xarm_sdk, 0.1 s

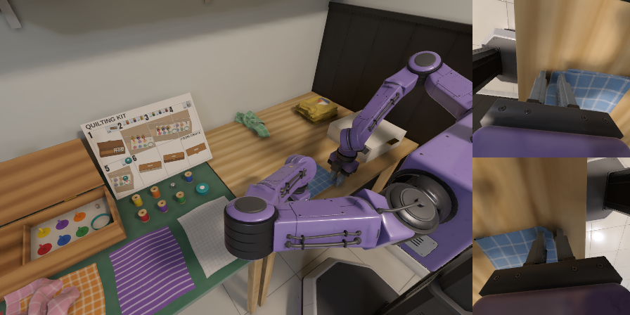R 339 -21 14, 1 0 -100, -100 -1 -1, 22. L 334 227 13, 1 0 -100, 100 0 1, 22. Base. Camera 11 646 717, 63 -39 -67, -54 -84 -2
right.set_servo_cartesian([339.1, -20.6, 13.6, -179.6, 0.0, -89.6])
right.set_gripper_position(199)
left.set_servo_cartesian([333.9, 226.8, 13.3, 179.6, 0.0, 90.0])
left.set_gripper_position(202)
base.move(0.0, 0.0, 0.0)

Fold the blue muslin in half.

right.set_servo_cartesian([343.3, -20.9, 11.5, -180.0, 0.3, -90.1])
right.set_gripper_position(149)
left.set_servo_cartesian([338.6, 227.0, 12.2, 180.1, -0.4, 90.0])
left.set_gripper_position(155)
base.move(0.1, 0.0, 0.0)
